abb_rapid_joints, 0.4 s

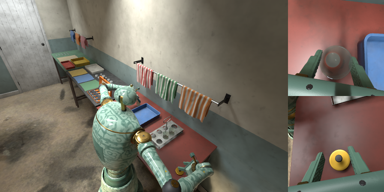R joints 101 107 -105 105 -78 97 -132, 304 -439 89, 0 71 -71, 100 0 0, 50. L joints 115 77 -115 105 93 -58 38, 555 418 84, 48 -8 -87, -17 -98 -1, 57. Torso joints 243. Base. Camera -307 -724 1084, 53 64 -55, 78 -63 2
T_ROB_R: MoveAbsJ [101.1,107.5,-104.8,105.1,-77.7,96.9,-131.5], vmax, fine, tool0;
T_ROB_R: g_MoveTo 49.8;
T_ROB_L: MoveAbsJ [114.5,76.9,-114.6,105.1,93.4,-58.2,38.5], vmax, fine, tool0;
T_ROB_L: g_MoveTo 57.3;
Set_torso [242.7];
Set_base [0.0,0.0,0.0];

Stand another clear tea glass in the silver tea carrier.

T_ROB_R: MoveAbsJ [101.1,107.4,-104.8,105.0,-77.6,96.9,-131.6], vmax, fine, tool0;
T_ROB_L: MoveAbsJ [119.3,77.8,-110.9,107.3,99.8,-67.7,40.4], vmax, fine, tool0;
T_ROB_L: g_MoveTo 53.7;
Set_base [0.2,0.0,0.0];
